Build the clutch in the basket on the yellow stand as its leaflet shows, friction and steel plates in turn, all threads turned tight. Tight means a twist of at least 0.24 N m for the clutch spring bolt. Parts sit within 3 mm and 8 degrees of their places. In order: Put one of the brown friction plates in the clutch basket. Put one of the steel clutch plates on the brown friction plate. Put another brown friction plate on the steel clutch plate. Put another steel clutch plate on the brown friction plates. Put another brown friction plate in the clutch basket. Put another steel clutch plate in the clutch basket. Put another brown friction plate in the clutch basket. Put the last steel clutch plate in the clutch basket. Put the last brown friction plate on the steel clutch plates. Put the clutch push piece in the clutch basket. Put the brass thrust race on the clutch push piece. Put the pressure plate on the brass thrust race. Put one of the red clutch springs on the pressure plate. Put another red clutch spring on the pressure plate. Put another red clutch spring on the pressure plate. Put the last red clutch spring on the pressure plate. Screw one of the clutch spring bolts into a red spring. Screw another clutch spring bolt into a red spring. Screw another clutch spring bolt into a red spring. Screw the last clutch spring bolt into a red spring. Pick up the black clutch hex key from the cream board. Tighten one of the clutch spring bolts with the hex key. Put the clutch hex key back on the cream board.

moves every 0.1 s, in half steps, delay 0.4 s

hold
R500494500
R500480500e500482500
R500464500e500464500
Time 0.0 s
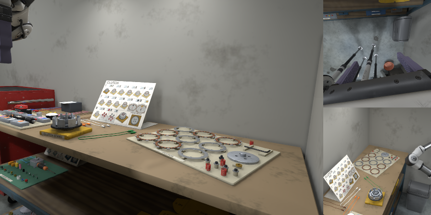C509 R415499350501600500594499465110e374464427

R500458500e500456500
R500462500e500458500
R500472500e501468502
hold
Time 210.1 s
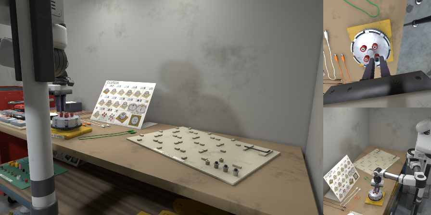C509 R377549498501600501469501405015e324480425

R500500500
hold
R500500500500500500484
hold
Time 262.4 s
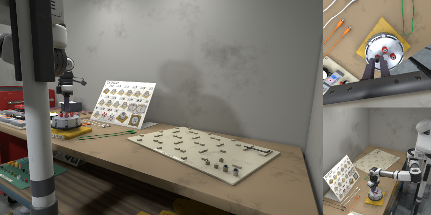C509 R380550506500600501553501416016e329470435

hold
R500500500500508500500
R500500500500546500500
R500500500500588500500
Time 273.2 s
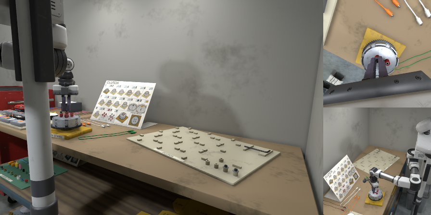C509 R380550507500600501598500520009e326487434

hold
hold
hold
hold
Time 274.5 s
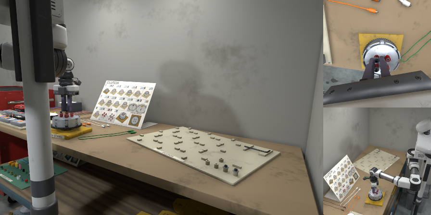C509 R380550506501600500600499499016e325488435

R500500500498398501500
R500500500498398501500
R500500500500398500500
R500500500500398500500
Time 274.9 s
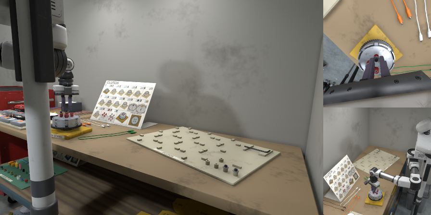C509 R380550506501600501573499569016e326486434

R500500500500398500500
R500500500500398500500
R500500500499398498500
R500498500499398498500
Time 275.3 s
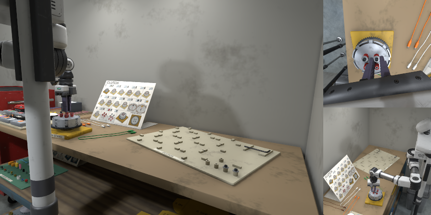C509 R380550506501600501505499600016e326485434

R500500500500398500500
R500500500498398501500e500496500
R500500500498398501500
R500500500500398500500
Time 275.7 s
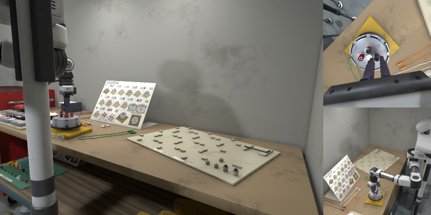C509 R380550506501600501442500581016e326483434

R498500501500398500500
R500500500499404498500
R500500500500440500500
hold
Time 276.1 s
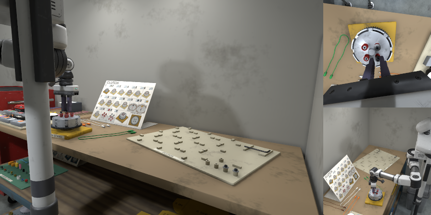C509 R380550506501600501400501509016e326481434

R500500500500498500500
R500500500500500500484
hold
hold
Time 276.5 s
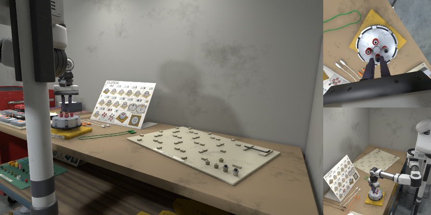C509 R380550506501600501413502450016e326479434

hold
hold
hold
R503500501499508498500
R503500501499542498500
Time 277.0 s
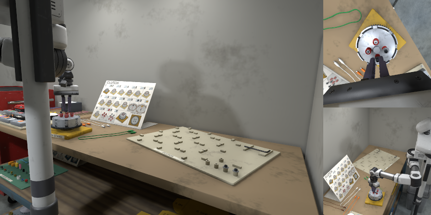C509 R380550506500600501415501447012e326479434

R503500501502580499500
R503500503502600499500
R505500502502604499500
R505500502502604499500e498516501
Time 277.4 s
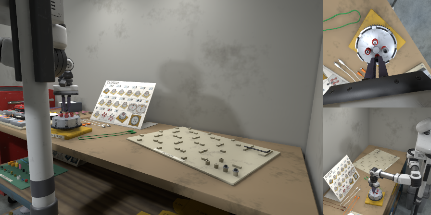C509 R380550506501600501412501452009e326479434

R505500502502604499500
R505500502501604497500
R505498502501604497500
R505498502502604499500
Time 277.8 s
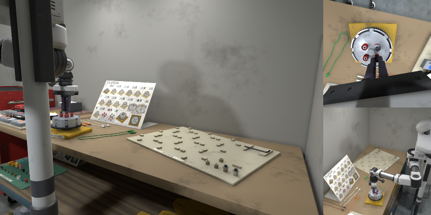C509 R380550506500600501402500521009e326481434

R505498502502604499500
R504498501501604497500e497518499
R504498501499604498500
R503498501500604500500
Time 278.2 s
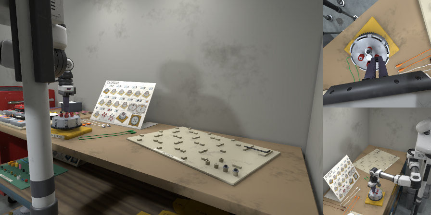C509 R380550506501600501444500583009e326483434

R501498502502602499500
R501498502502602499500
R501498504502604499500
R501498504502604499500
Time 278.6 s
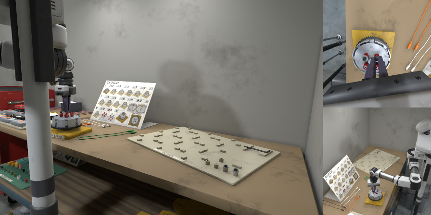C509 R380550506501600500508500600008e326486434

R501500504502604499500
R502500506504604499500
R503500503502604499500e501512502
R505500502502604499500
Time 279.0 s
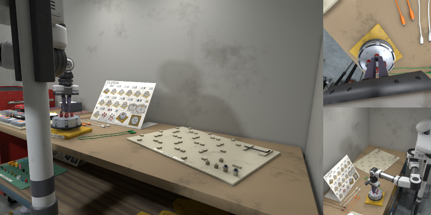C509 R380550506501600500574500567009e326487434

R505500502502598499510
R504500501501562497507
R504500501499524498500
hold
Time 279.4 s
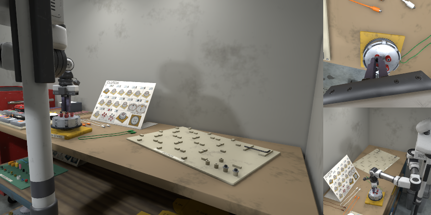C509 R380550506500600500599500488009e325488434

hold
hold
hold
hold
